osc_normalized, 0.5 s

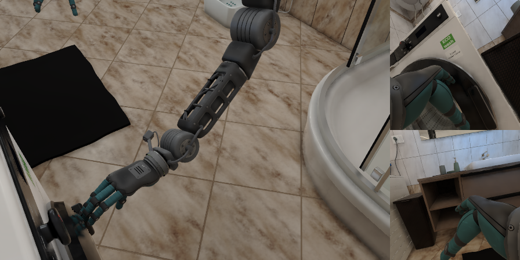R 177 -399 645, 71 27 -65, 53 -81 25, 96, tips 15 -12 123, 21 106 124, 4 106 125, -13 107 122. L 689 115 533, 64 -34 -69, -69 16 -71, 96, tips 15 12 123, 20 -100 126, 4 -106 125, -13 -107 122. Camera 960 466 1207, -62 -29 -73, -41 91 -1

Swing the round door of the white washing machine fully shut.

[0.043, -0.028, 0.014, -0.003, -0.004, -0.001, -1.00, 0.000, 0.000, 0.000, 0.000, 0.000, 0.000, 0.000, 0.000, 0.000, 0.000, 0.000, 0.000, 0.051, -0.039, -0.006, 0.023, 0.050, -0.007, -1.00, 0.000, 0.000, 0.000, 0.010, -0.031, -0.019, 0.000, 0.000, 0.000, 0.000, 0.000, 0.000]
